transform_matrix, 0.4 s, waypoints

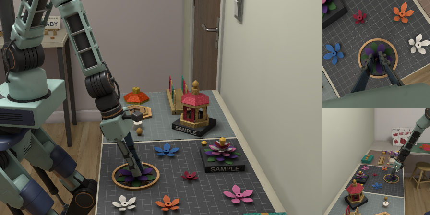R 459 -225 34, 36 -2 -93, -8 -100 0, 19. Camera 694 -1283 716, -14 90 -41, 99 15 -1
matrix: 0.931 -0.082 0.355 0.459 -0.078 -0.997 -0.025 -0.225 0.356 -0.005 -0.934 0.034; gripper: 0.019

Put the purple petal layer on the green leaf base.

matrix: 0.931 -0.082 0.356 0.459 -0.078 -0.997 -0.025 -0.225 0.357 -0.005 -0.934 0.028; gripper: 0.016
